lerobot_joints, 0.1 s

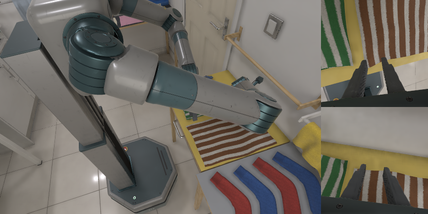R joints 63 21 -106 74 31 -50 85, 742 -126 832, 55 0 -84, -1 -100 0, 40. L joints 59 16 -108 107 50 -60 101, 401 -72 851, 0 -29 -96, -1 -96 29, 33. Torso joints 906. Base. Camera 132 -585 1641, 12 63 -77, 95 -30 -9
{"right_j1.pos": 63.2, "right_j2.pos": 20.9, "right_j3.pos": -105.5, "right_j4.pos": 73.7, "right_j5.pos": 30.9, "right_j6.pos": -50.4, "right_j7.pos": 85.1, "right_grip.pos": 31, "left_j1.pos": 59.4, "left_j2.pos": 15.6, "left_j3.pos": -107.6, "left_j4.pos": 106.5, "left_j5.pos": 49.6, "left_j6.pos": -60.0, "left_j7.pos": 100.8, "left_grip.pos": 26, "t1.pos": 905.7, "forward.pos": 0.0, "left.pos": 0.0, "turn_left.pos": 0.0}

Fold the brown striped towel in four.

{"right_j1.pos": 63.1, "right_j2.pos": 24.3, "right_j3.pos": -105.5, "right_j4.pos": 75.6, "right_j5.pos": 31.1, "right_j6.pos": -49.1, "right_j7.pos": 83.9, "right_grip.pos": 31, "left_j1.pos": 59.1, "left_j2.pos": 4.0, "left_j3.pos": -108.1, "left_j4.pos": 99.6, "left_j5.pos": 52.7, "left_j6.pos": -69.0, "left_j7.pos": 104.4, "left_grip.pos": 29, "t1.pos": 905.4, "forward.pos": 0.0, "left.pos": 0.0, "turn_left.pos": 0.0}
